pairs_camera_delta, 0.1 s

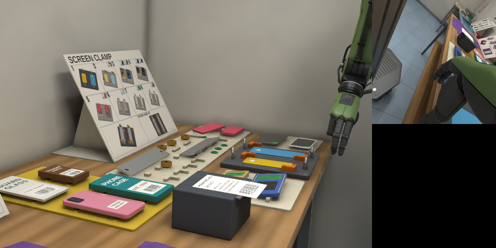R 409 57 1236, -13 96 26, -47 17 -87, 80, tips 15 -1 124, 24 95 126, 6 95 125, -10 40 66. Base. Camera 345, 4 -98 -20

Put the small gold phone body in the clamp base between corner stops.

position x=+1 y=+0 z=+0 rotation rx=+0.0 ry=+0.1 rz=+0.0 grip=+1 thumb thumb_x=+0 thumb_y=-1 thumb_z=+0 index index_x=+0 index_y=+0 index_z=+0 middle middle_x=+0 middle_y=+0 middle_z=+0 ring ring_x=+0 ring_y=-1 ring_z=+0 | base forward=+0 left=+0 turn_left=+3.6
